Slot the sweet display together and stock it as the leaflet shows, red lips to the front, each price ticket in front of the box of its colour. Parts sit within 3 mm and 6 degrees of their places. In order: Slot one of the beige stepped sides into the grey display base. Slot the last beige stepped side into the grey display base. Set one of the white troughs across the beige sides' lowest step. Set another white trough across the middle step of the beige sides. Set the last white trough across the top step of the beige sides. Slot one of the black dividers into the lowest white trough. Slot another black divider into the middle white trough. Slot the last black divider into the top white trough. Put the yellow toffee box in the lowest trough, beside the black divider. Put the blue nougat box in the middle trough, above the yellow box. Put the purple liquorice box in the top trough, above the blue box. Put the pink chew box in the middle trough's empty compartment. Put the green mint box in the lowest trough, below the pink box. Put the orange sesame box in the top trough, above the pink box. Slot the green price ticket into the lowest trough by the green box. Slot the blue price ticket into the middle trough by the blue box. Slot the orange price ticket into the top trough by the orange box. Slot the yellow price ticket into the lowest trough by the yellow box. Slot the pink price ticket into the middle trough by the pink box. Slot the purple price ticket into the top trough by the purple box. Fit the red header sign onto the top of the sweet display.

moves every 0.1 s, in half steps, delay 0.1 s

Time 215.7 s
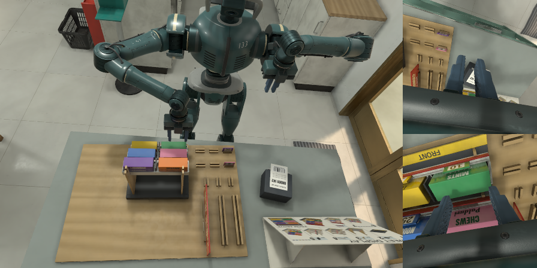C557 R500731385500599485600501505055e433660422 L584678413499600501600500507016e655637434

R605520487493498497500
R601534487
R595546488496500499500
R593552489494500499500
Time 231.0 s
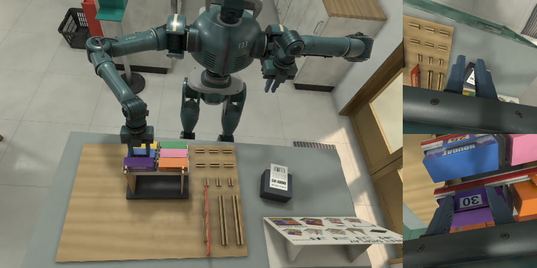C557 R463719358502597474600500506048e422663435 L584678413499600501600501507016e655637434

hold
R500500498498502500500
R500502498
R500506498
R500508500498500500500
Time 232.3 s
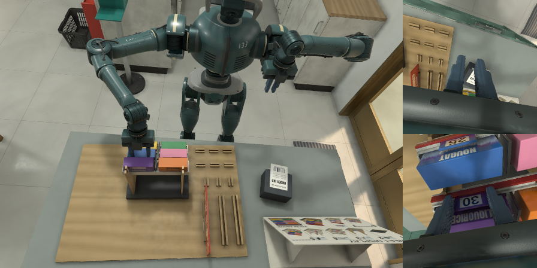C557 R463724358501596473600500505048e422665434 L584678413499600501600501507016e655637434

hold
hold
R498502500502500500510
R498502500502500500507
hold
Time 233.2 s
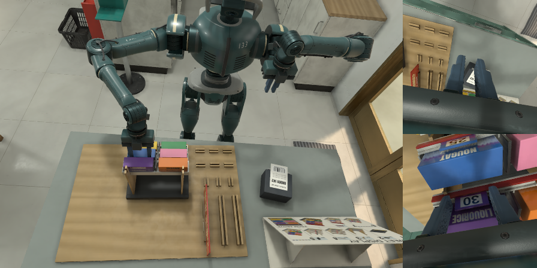C557 R463723358501596473600500505055e422665434 L584678413499600501600501507016e655637434

R500420500
R515416490498500500500
R543426474496500501500
R569448460494500501467e544466453
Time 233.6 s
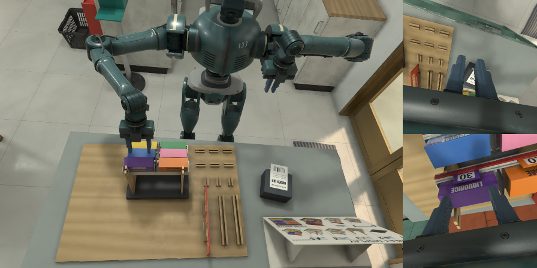C557 R465707357501596472600500505055e423661434 L584678413499600501600500507016e655637434

R586468451490500499500
R593482446490500499500
R595490444490500499500
R595496444490500499500
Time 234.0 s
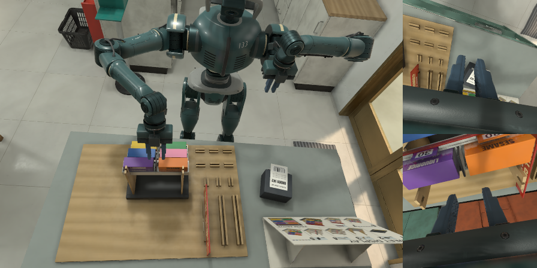C557 R483700346501594466600500505032e433655423 L584678413499600501600500507016e655637434

R595500446488500500500
R595508446488498500500
R592520448490498499500
R582540452490500499500
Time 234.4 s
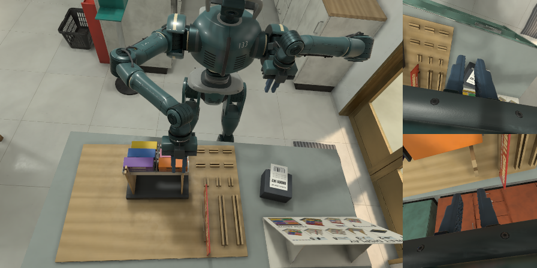C557 R503701334502591460600501505022e449655412 L584678413499600501600500507016e655637434

R571562457490500499500
R564578465492500499500e555534476
R558586465494500499500e559538477
R552588468494500499500
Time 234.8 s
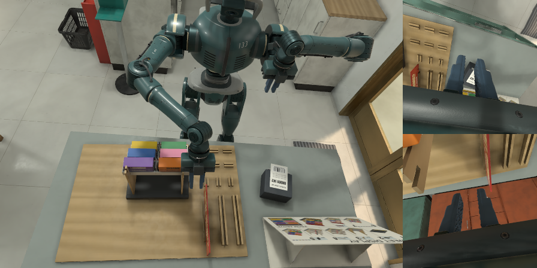C557 R518714326502589455600500505022e464660404 L584678413500600501600500507016e655637434

R545592473494498499500
R534588481
R528580484496500499500
R522566487496500501500
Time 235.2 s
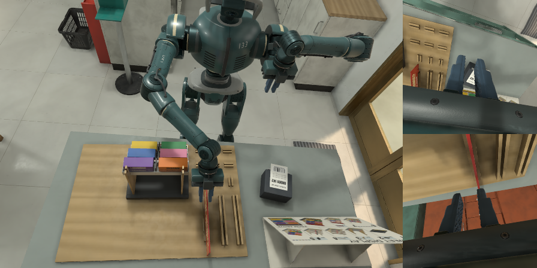C557 R527733320502588452600500505022e475670401 L584678413499600501600501507016e655637434

R517550490496500501500
R511532494
R504514497
hold
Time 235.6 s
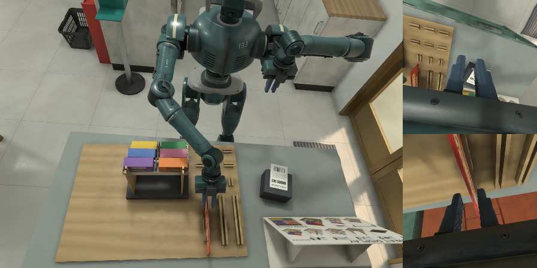C557 R531742318502587450600500505022e481677400 L584678413499600501600501507016e655637434

hold
R500500500
R500504500
R500514500
R500526500
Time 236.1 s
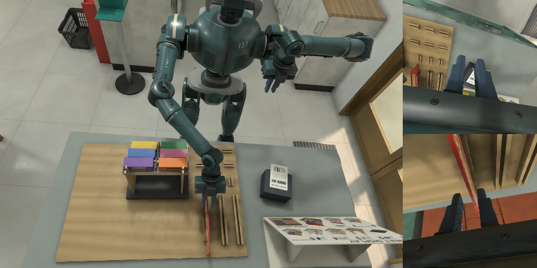C557 R530742318502587450600500505022e481677400 L584678413499600501600501507016e655637434

R500538500
R500542500
R500540500
R500530500
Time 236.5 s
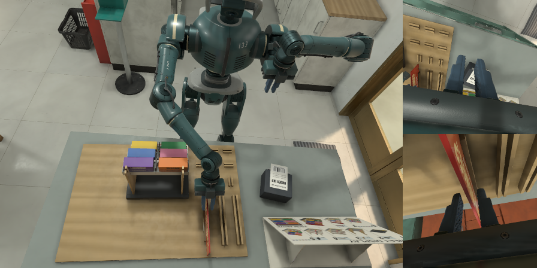C557 R530749318502587450600500505022e483681400 L584678413499600501600501507016e655637434

R500520502
R500508500
hold
hold
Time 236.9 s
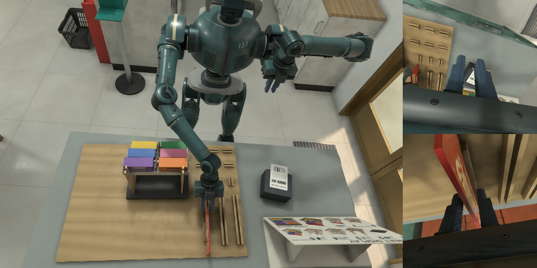C557 R530754318502587450600500505022e484684401 L584678413499600501600501507016e655637434

R502500500500500500477
hold
hold
hold
hold
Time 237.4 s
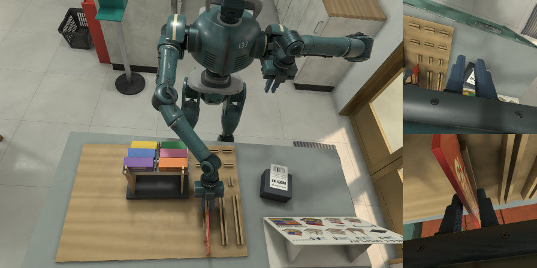C557 R530754318502587450600500505022e484684401 L584678413499600501600501507016e655637434

hold
hold
hold
hold
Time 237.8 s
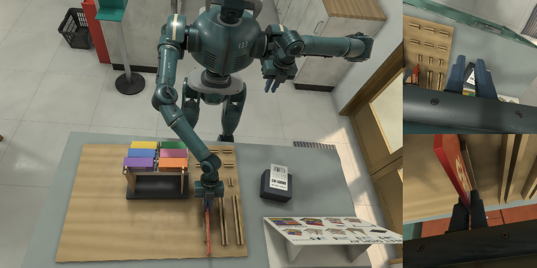C557 R530754318502587450600500505004e484684401 L584678413499600501600501507016e655637434

hold
R500482500 L487498492495510507500
R498462500 L473498482488520516500
R498438500500502500500 L460500473479528523500
R492422503500506500500 L451502469474534528500
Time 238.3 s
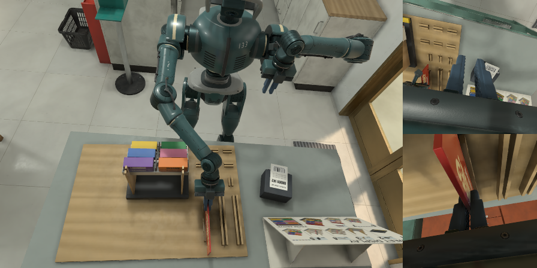C557 R530749318502587450600500505004e483682401 L580677411492600496600508497016e655638433

R479406507500520500500 L444500464470540531500
R462400514500536500500 L442500460466542529500e514522498
R452398519500548500500 L442502460462540528500
R447398522500552500500 L442506462457538526500
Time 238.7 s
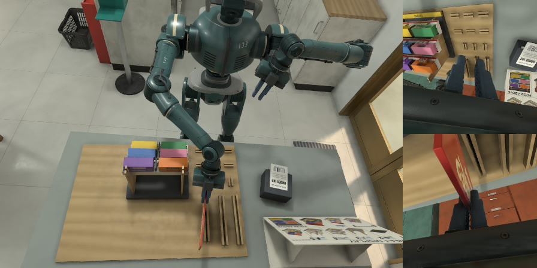C557 R525729321493586450599500487004e478671400 L568678403468592479591524466016e657643432

R445398524500556500500 L442512462455538525500
R443400524500558500500 L444520460453536525500
R441400525502558500500 L444526460451532523500
R441400527502558500500 L446526461450528519500
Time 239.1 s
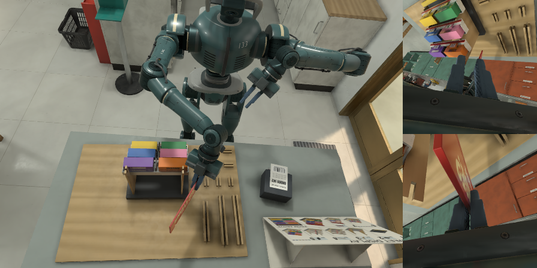C557 R513708326475586457586500449004e475658402 L556681394445575463573522435016e659650430

R443402526500558500500 L451522467454524517500
R443410528500558502500 L458518474460520514500
R443438528500558502500 L467516481467516511500
R444466530500560500500 L476516485475512508500e497518490
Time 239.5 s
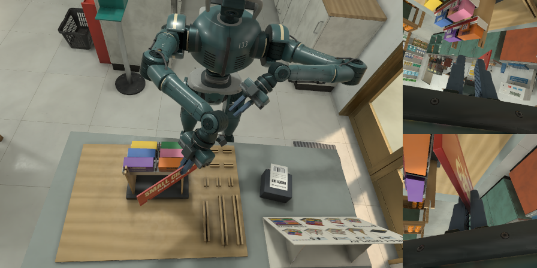C557 R502688332459587471558500419004e476648405 L546685388431555453559506419016e659658427

R444490530500560500500 L486510490486506504500e497510494
R448498530500556500500
R455510527500548500500
R465520521500540500500e494504499
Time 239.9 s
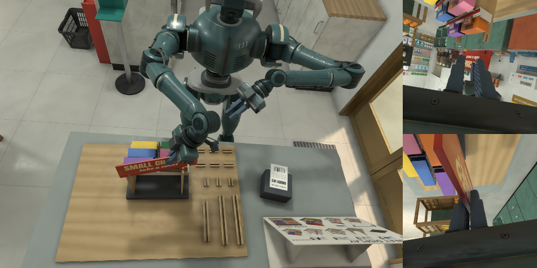C557 R490686338451587490520500402004e476647405 L544687386427549452555500417016e658661425

R477532511500524500500e496500499
R492532503
R500522502
R500508500500500500500
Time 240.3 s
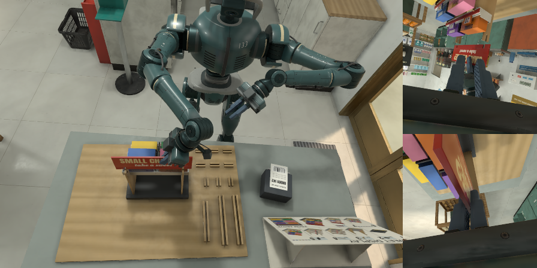C557 R487692340451587497506500400004e475648405 L544687386427549452556500417016e658661425

R500500500
hold
R502500500502500502500
R502502500507500505500
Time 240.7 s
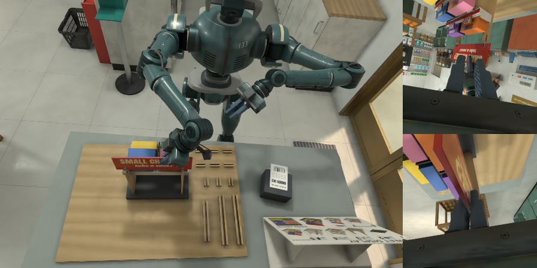C557 R487693340451587497505500400004e474649405 L544687386428549452556500417016e658661425

R504504501513500508500
R504504497515500508500
R503502495513502506500
R501504496511502505500
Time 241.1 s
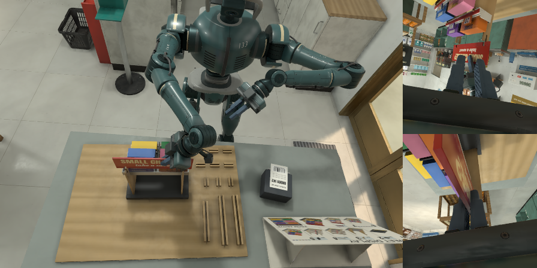C557 R487694340447584505505509401004e481651403 L544687386428549452556500417016e658661425

R500506498510500503500
R498506498
R498506498504500501500
hold
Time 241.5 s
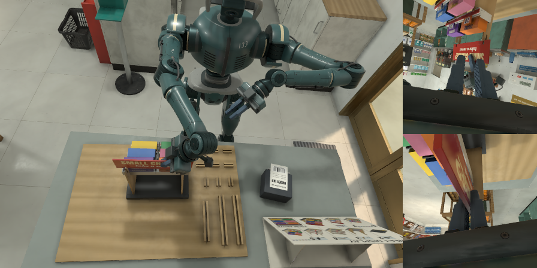C557 R487695339446583511504515401004e488655402 L544687386428549452556500417016e658661425

R500504500502500500500
R500504500502500498500
R498506500501500496500
R498504500499500494500
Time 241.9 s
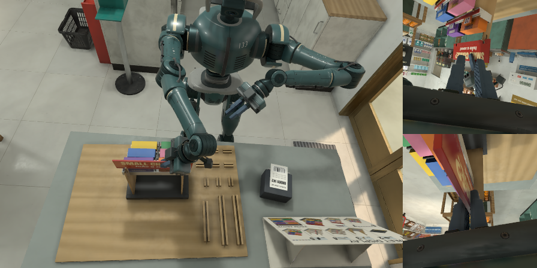C557 R487696339446583512504517402004e490656402 L544687386427549452556500417016e658661425

R498502500
R500500500500500498500
hold
hold
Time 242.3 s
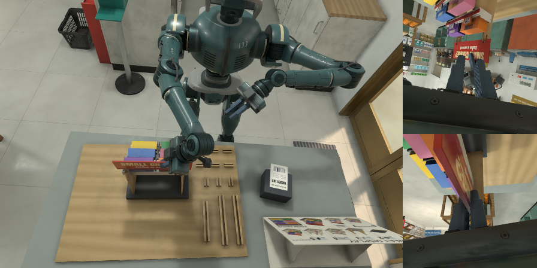C557 R487696339449585512505517401004e488655402 L544687386427549452556500417016e658661425

hold
R500506500
R500512500500500498500
R500512500
R500506500
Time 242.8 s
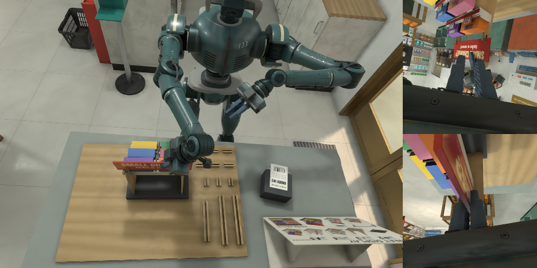C557 R487698339449585512505517402004e488656402 L544687386427549452556500417016e658661425

R500504500
R500502498
R499502496
R501502496
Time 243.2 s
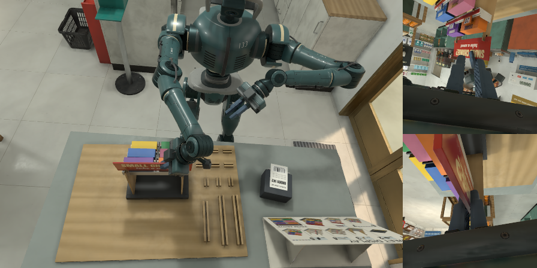C557 R487698339449585512505516401004e487656402 L544687387427549452556500417016e658661425

R501504496
R501502496498500498500
R499502496494500499500
R498500498488500500500
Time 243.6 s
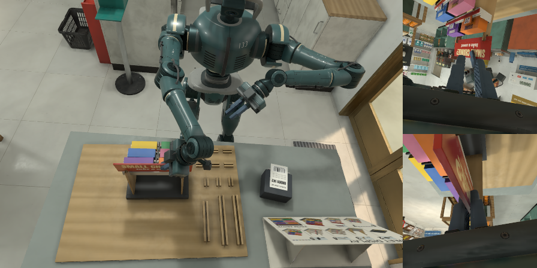C557 R487699339449585512505517402004e489657402 L544687387428549452556500417016e658661425

R498502500488500500500
R500504502490500499500
R500508502492500499500
R500508502494500499500
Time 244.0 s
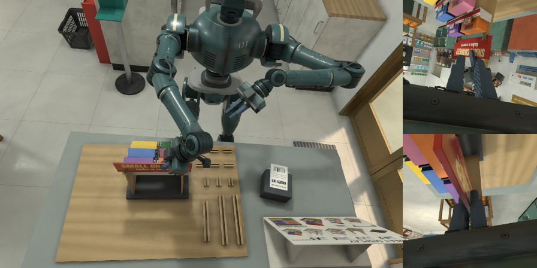C557 R487700339449586506505510401004e482655402 L544687387427549452556500417016e658661425

R500508502494500499500
R500508502
hold
R500502500498500500500
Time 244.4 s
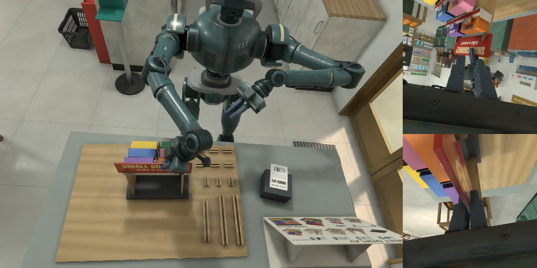C557 R487701340450586503505506400004e478654403 L544687386427549452556500417016e658661425

hold
hold
R500504500494500501500
R498510502490500499500
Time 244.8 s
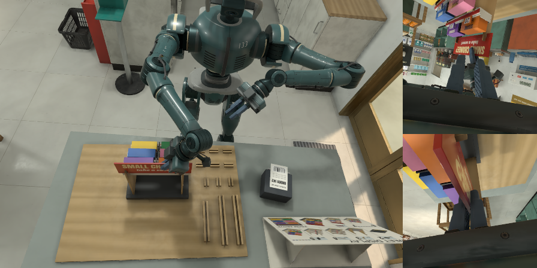C557 R487702340450586502505505400004e477654403 L544687386428549452556500417016e658661425

R498512502492500499500
R498512502
R502510500
R500506500
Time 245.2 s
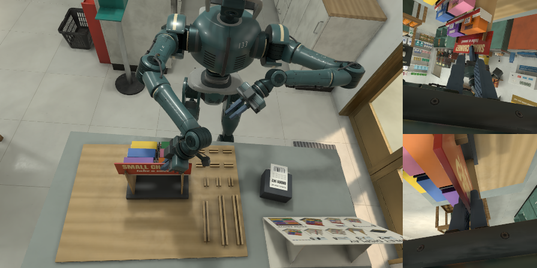C557 R487704340450587498505500400004e473653404 L544687386428549452556500417016e658661425

R500504500
hold
hold
R500502500500500500513
hold
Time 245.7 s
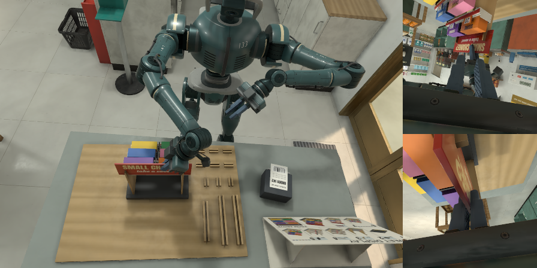C557 R487705340450586498505500400004e473654404 L544687387427549452556500417016e658661425

hold
hold
R500488500
R500468500
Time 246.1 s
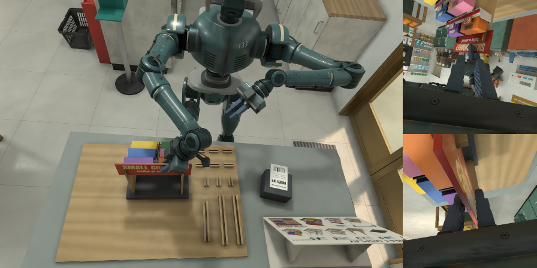C557 R487705340450586498505500400017e473654404 L544687386428549452556500417016e658661425

R500442500
R500422502
R501420522e497450519
R500438559e465430535
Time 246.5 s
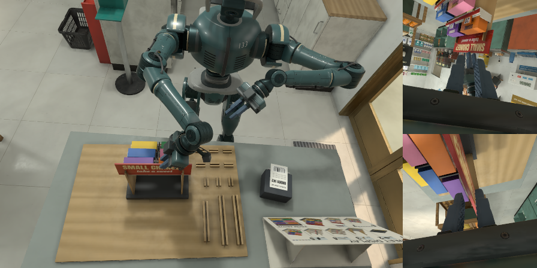C557 R487694340450587498505500400017e475649405 L544687386428549452556500417016e658661425

R495466588500500500540e440430545
R494490600500500500540e436440550
R496508596502500500540e448454544
R498516583502502500540e457470535
